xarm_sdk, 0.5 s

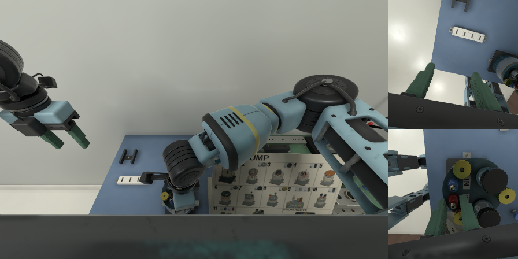R 238 42 165, -2 9 -100, 98 22 0, 22. L 327 331 329, 0 0 -100, 2 -100 0, 60. Base. Head 0 46. Camera 94 0 622, 70 0 -72, 0 -100 0
right.set_servo_cartesian([238.3, 42.2, 164.6, -179.8, -5.5, 102.8])
right.set_gripper_position(170)
left.set_servo_cartesian([327.3, 330.8, 328.9, 179.9, -0.1, 1.0])
left.set_gripper_position(465)
base.move(0.0, 0.0, 0.0)
head.move(0.0, 45.9)

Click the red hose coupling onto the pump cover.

right.set_servo_cartesian([237.9, 42.0, 165.2, -179.8, -5.5, 102.8])
right.set_gripper_position(0)
left.set_servo_cartesian([327.4, 330.8, 328.5, 179.9, -0.1, 1.0])
base.move(0.1, -0.1, 0.0)
